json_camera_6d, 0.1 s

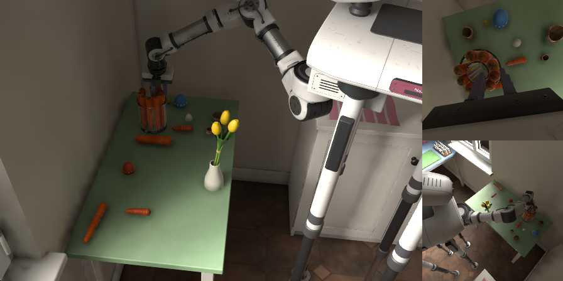R -200 -193 1673, -3 56 83, 99 10 -3, 31. Base. Camera 1161, 3 -75 -67
{"arm": {"position": [-0.200, -0.193, 1.673], "rotation": [0.096, -0.823, 0.559, 0.995, 0.096, -0.029], "gripper": 0.031}, "base": [0.000, 0.000, 0.000]}

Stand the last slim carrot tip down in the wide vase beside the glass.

{"arm": {"position": [-0.201, -0.194, 1.673], "rotation": [0.095, -0.823, 0.560, 0.995, 0.095, -0.029], "gripper": 0.031}, "base": [0.000, 0.000, 0.000]}
